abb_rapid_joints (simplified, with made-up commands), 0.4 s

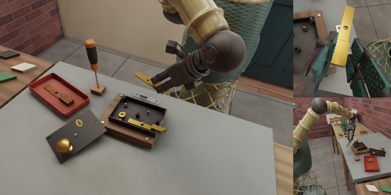R joints 137 7 51 94 -48 -103 -11, 647 -25 133, -21 -59 -78, -94 33 0, 25. Torso joints 434. Camera 1107 143 540, -65 -30 -70, -49 87 8
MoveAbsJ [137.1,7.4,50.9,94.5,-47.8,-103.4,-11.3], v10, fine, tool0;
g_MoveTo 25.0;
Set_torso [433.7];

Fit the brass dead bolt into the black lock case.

MoveAbsJ [135.5,-1.0,50.5,93.1,-62.3,-97.8,-31.3], v300, fine, tool0;
g_MoveTo 0.3;
